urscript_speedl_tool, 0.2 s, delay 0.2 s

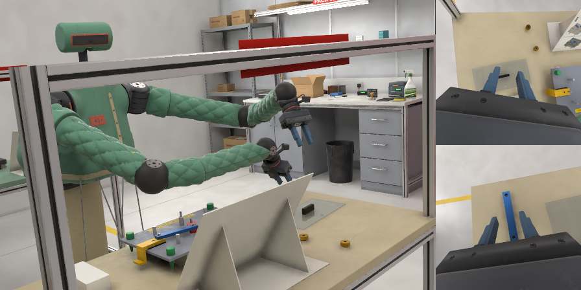R 237 546 1956, 39 81 45, 75 1 -66, 45. L 291 343 1752, 24 84 -49, -90 0 -43, 36. Base. Camera 616, -1 18 98, 100 8 0

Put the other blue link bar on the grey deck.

speedl(in_tool([0.002, 0.000, 0.010, 0.00, 0.00, 0.00]), a=5) # right
rq_move(150) # right
speedl(in_tool([0.002, 0.003, 0.000, 0.00, 0.00, 0.00]), a=5) # left
rq_move(172) # left
set_base([0.000, 0.000, 0.00])
